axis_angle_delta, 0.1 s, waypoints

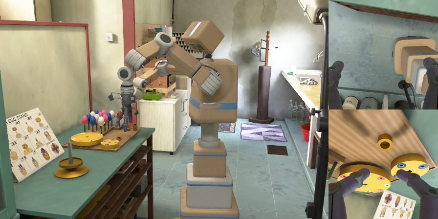R 567 -192 102, 43 31 -85, -58 82 0, 43, tips 0 -30 146, 0 29 147. L 406 388 277, 0 0 -100, 0 -100 0, 126, tips 0 75 146, 0 -74 147. Base. Camera 150 1857 691, 6 -97 -23, -100 -6 -1

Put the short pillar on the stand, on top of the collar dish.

right position: -0.1 0.3 -4.7; rotation: 0.06 -0.91 -0.41 0.2; gripper: 4.3; thumb: 0.0 0.0 0.0; index: 0.0 0.0 0.0
left position: 0.0 0.0 0.0
base: 0.0 0.0 0.0
